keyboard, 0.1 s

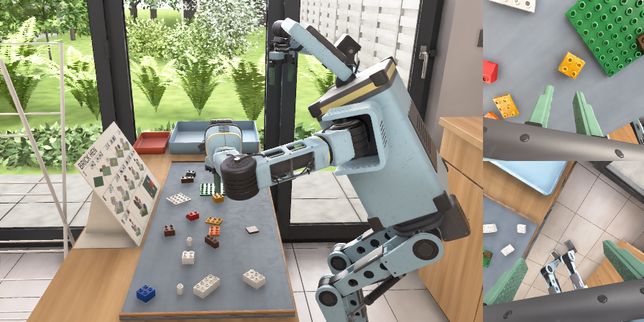R 170 335 1807, 0 100 0, 70 0 71, 110. L -65 612 1316, 0 100 1, 75 0 66, 30. Base. Camera 1446, 0 36 93, 100 0 0

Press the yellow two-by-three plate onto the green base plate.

L> a3 f2 s23 q6
